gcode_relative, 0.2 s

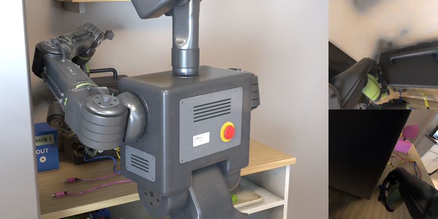R 599 -75 37, 32 -10 -94, -31 -95 0, 0, tips 18 35 107, 19 55 109, 7 45 63, -10 44 55, -22 42 50. L 639 -85 275, 8 -16 -98, -98 -22 -4, 10, tips 18 -29 105, 18 -66 108, 6 -44 75, -10 -40 66, -21 -39 60. Base. Camera -813 782 627, 73 -63 -25, -65 -76 0

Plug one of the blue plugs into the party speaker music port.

T1 G91 G1 X2.6 Y-0.4 Z-0.7 A-0.6 B-1.3 C0.0 S0.2
T2 G91 G1 X-0.2 Y0.5 Z-2.7 A0.0 B0.0 C0.0 S12.0
